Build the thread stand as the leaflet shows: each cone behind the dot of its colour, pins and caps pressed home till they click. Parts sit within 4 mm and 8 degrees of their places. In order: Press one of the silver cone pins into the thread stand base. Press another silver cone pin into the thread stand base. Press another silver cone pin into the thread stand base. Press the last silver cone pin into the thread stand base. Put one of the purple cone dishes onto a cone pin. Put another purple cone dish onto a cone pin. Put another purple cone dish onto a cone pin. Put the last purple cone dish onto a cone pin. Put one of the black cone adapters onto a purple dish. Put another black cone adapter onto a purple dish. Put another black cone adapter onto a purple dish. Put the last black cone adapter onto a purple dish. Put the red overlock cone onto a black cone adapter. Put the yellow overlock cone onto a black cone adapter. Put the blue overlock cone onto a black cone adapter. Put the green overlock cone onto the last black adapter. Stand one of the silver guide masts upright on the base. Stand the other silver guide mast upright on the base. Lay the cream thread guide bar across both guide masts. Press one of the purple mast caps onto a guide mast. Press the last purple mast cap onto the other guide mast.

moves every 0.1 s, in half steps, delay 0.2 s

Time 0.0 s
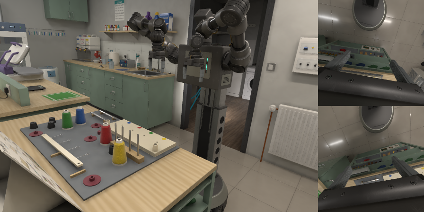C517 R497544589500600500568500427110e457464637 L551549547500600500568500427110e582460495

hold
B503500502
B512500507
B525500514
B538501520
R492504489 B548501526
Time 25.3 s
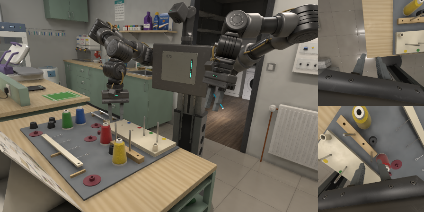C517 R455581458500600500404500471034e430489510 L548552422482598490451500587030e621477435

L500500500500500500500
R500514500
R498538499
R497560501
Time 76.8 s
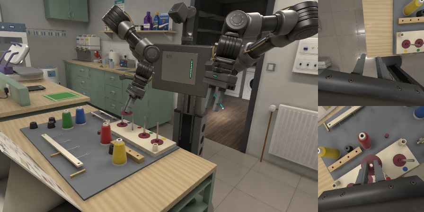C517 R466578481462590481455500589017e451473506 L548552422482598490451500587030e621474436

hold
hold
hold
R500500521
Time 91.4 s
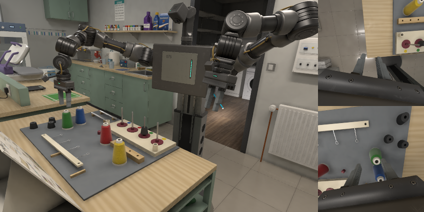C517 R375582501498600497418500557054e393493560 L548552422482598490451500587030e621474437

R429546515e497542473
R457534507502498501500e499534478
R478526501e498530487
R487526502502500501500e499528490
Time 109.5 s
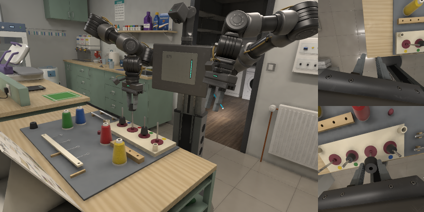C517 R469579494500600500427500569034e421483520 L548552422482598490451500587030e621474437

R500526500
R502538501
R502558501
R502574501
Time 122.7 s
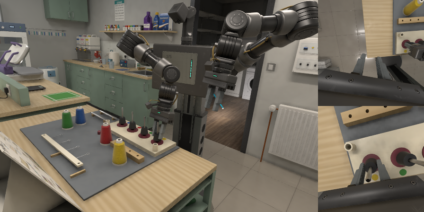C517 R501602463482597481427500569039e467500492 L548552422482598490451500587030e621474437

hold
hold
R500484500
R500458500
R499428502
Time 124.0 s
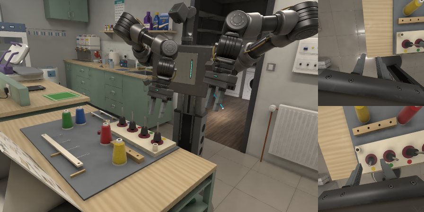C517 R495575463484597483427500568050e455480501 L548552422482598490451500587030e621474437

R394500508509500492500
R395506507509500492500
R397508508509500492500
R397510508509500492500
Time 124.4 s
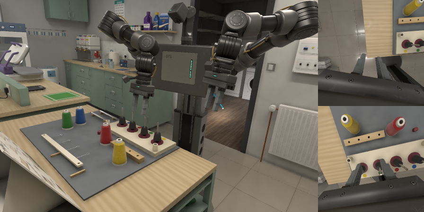C517 R474574465490599489427500568050e436481509 L548552422482598490451500587030e621474437

R397512508509500492500e440512540
R402514506509502492500e453510533
R419512504508502493500
R442510504505500496500
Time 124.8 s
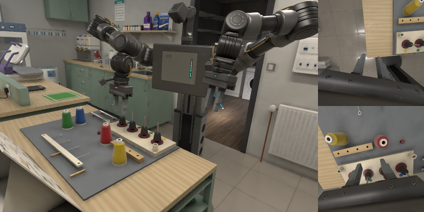C517 R453576466497600496427500568050e423484518 L548552422482598490451500587030e621474437

R466506503
R481502501501500498500
R493500500
hold
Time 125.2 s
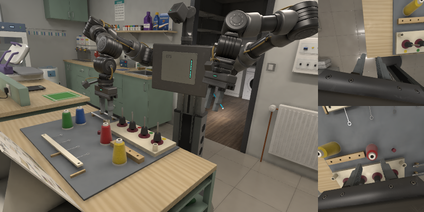C517 R442578467500600499427500569050e419486520 L548552422482598490451500587030e621474437

hold
hold
R502524501
R502550501
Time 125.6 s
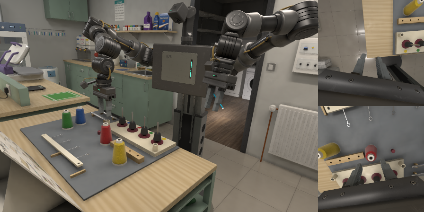C517 R441578467500600500427500569050e419486520 L548552422482598490451500587030e621474437

R500562500
R498552499
R500538500
R502524501
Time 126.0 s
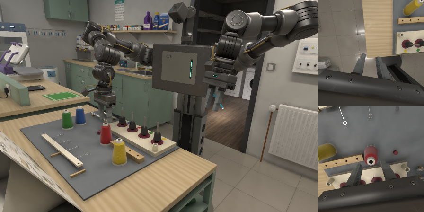C517 R441588467500600500427500569050e418493518 L548552422482598490451500587030e621474437

R500510500
hold
hold
R500500500500500500460
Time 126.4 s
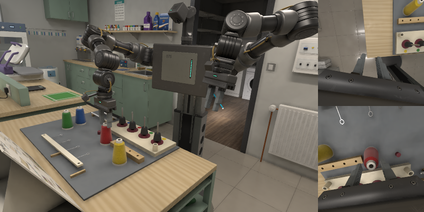C517 R441591467500600500427500569050e418495517 L548552422482598490451500587030e621474437

R502500501500500500460
R502500501500500500460
R500498500500500500460
R500498500500500500471
hold
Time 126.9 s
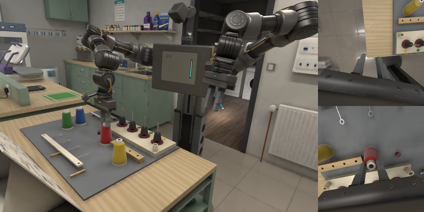C517 R442591467500600500427500569025e418495517 L548552422482598490451500587030e621474437

hold
hold
R504470505
R509440512
R525416526
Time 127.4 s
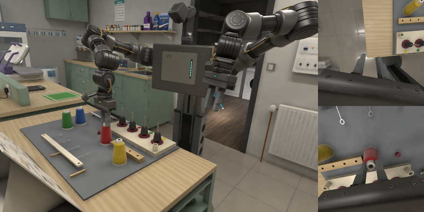C517 R442591467500600500427500569025e418494518 L548552422482598490451500587030e621474437

R542408543e508430530
R554406554
R559412559
R563422564502500501500
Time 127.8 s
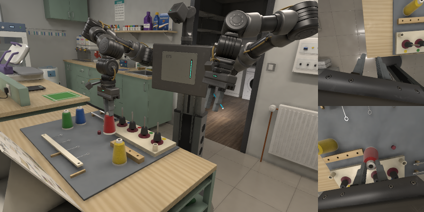C517 R448574473500600499427501569025e418481524 L548552422482598490451500587030e621474437

R565428567
R567442568
R563460564
R547484547e512478507
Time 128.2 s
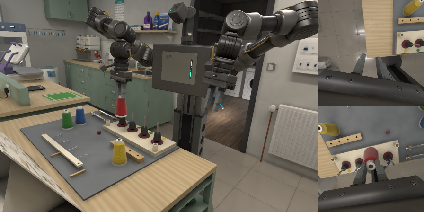C517 R460558486499600499427500569025e420470530 L548552422482598490451500587030e621474437

R528504528
R514516512
R506518506
hold
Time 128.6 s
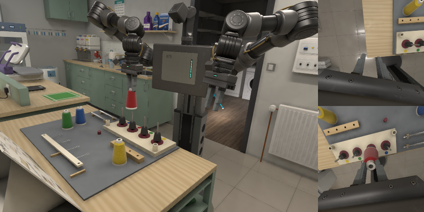C517 R469556494499600500427500569025e422468530 L548552422482598490451500587030e621474437

hold
R502500501
hold
hold
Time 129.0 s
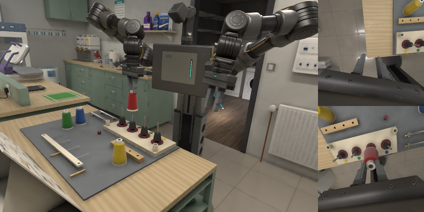C517 R469558495500600500427500569025e422469530 L548552422482598490451500587030e621474437

R500506500
R500514500
R500524500
R500532500
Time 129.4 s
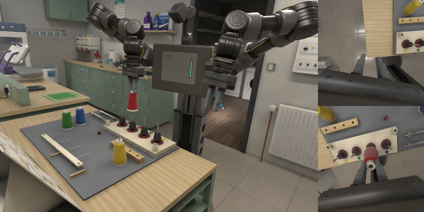C517 R469559495500600500427500569025e422470529 L548552422482598490451500587030e621474437

R500548500
R500564500
R500574500
R500576500e497552468
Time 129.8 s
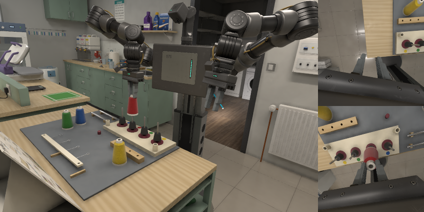C517 R469567494500600500427500569025e421477524 L548552422482598490451500587030e621474437

R499568502e499546474
R502556501e499540478
R502536501e499528486
R500522500
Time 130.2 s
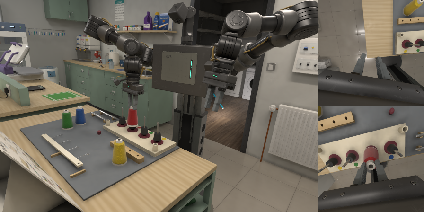C517 R469582494500600500427500569025e420487519 L548552422482598490451500587030e621474437

R500510500
hold
hold
R500502500500500500519
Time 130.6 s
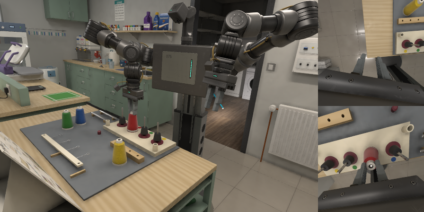C517 R469586494500600500427500569025e420489517 L548552422482598490451500587030e621474437

hold
hold
hold
hold
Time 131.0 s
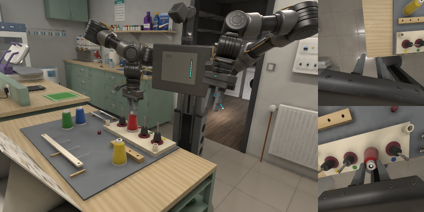C517 R469586494500600500427500569044e420489517 L548552422482598490451500587030e621474437

hold
R499486502
R499460502
R500444496500498500506
R500442484500496500500
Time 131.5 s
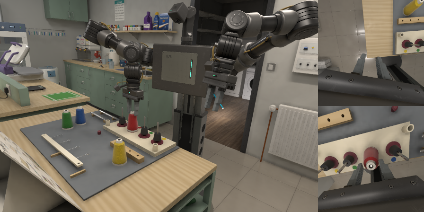C517 R469584494500600500427500569044e420487519 L548552422482598490451500587030e621474437

R497454461496492502500
R493468432494486506500
R492480405492480507500e536484477
R492492394492476507500e544494468
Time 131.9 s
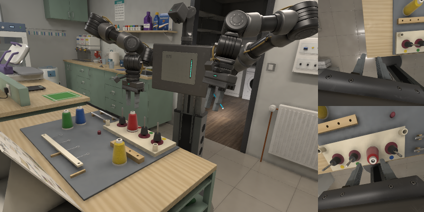C517 R469574489498600498425500566050e423480520 L548552422482598490451500587030e621474437

R492500389489474507500e544504463
R493504388489474507500e543512460
R490508388487476506500e542516462
R490512388487476506500e542520462
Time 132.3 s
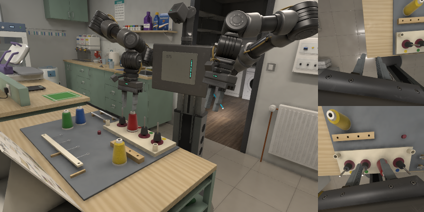C517 R467572468495599492415500552050e432480513 L548552422482598490451500587030e621474437

R490514388487476506500e544522463
R492514385486474504500
R492516397486476504500
R494514414488480505500
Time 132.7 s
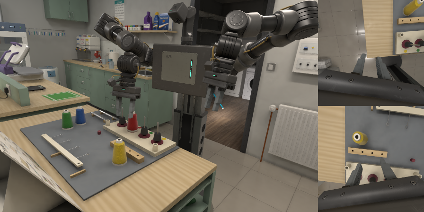C517 R465574445493598483407500537050e441485505 L548552422482598490451500587030e621474437

R496512438491486504500
R498506460495492501500
R499504478496496500500
hold
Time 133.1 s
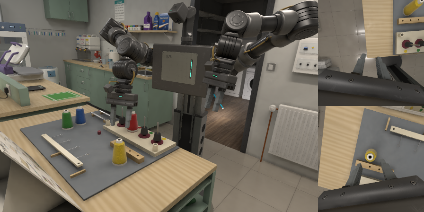C517 R464577429494597476403500524050e447490500 L548552422482598490451500587030e621474437

hold
hold
R498526499
R498550499
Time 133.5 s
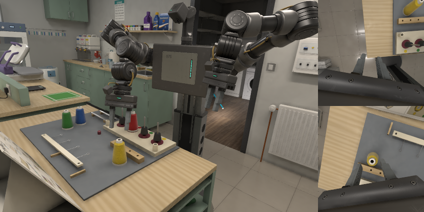C517 R464577427494597475403500523050e447490500 L548552422482598490451500587030e621474437

R499560502
R499552502
R499538502
R500524500
